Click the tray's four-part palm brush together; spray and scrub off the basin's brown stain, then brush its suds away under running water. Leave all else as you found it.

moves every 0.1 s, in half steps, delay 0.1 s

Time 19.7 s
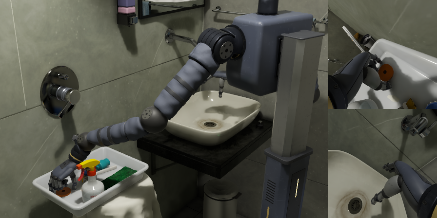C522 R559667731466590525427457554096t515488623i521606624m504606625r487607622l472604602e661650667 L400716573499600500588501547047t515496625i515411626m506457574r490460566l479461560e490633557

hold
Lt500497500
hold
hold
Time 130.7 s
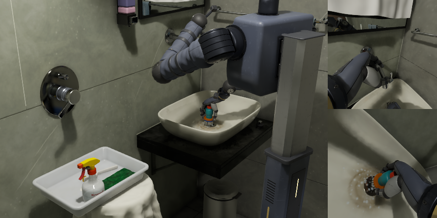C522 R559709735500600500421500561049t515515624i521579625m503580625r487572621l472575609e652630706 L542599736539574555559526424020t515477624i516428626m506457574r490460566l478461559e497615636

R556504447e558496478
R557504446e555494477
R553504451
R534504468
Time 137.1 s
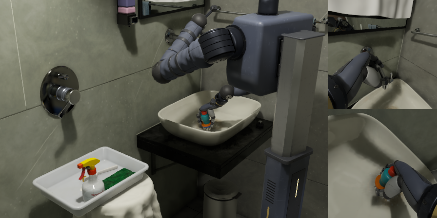C522 R552709716499600500421500561047t513515624i521574625m504578625r488573621l472575609e650637699 L542599736539574555559526424020t515477624i516428626m506457574r490460566l478461559e497615636

R506502491
R464502526
R440502544
R440502544
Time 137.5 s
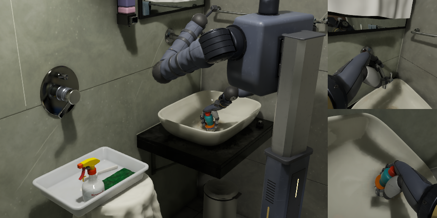C522 R555709712500600500421500561047t513514624i521574625m504578625r488573621l472575609e651637699 L543599736539574555559526424020t515477624i516428626m506457574r490460566l478461559e497615636

R463502527
Rt502528495
hold
hold
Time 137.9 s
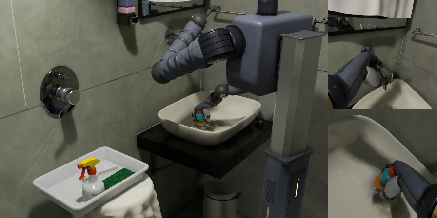C522 R546709718500600500421500561047t513514624i521574625m504578625r488573621l472575609e643637701 L542599736539574555559526424020t515477624i516428626m506457574r490460566l478461559e497615636

hold
R474502522
R451500538
R461500528
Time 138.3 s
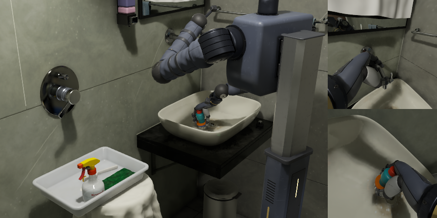C522 R544709720500600500421500561047t513514624i521574625m504578625r488573621l472575609e641637701 L542599736539574555559526424020t515477624i516428626m506457574r490460566l478461559e497615636

R485500511503500500500
hold
hold
hold
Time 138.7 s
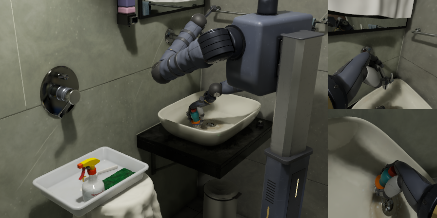C522 R539709724500600501421499561047t513514625i521574625m504578625r488573621l472575609e636637702 L542599736539574555559526424020t515477624i516428626m506457574r490460566l478461559e497615636

hold
hold
hold
R504502499498500507500
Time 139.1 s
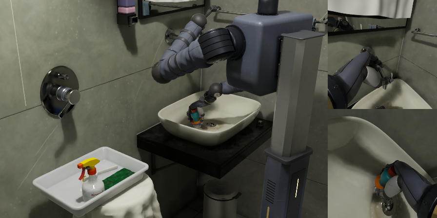C522 R539709724500600501421499561047t513514625i521574625m504578625r488573621l472575609e636637702 L542599736539574555559526424020t515477624i516428626m506457574r490460566l478461559e497615636

R507502502493500515500e522496504
R511504505491500521500
R512504503489500525500t501521496i499491498m500494498r500497500
R510504503490500520500t500507499i500497499m500498499r500499500
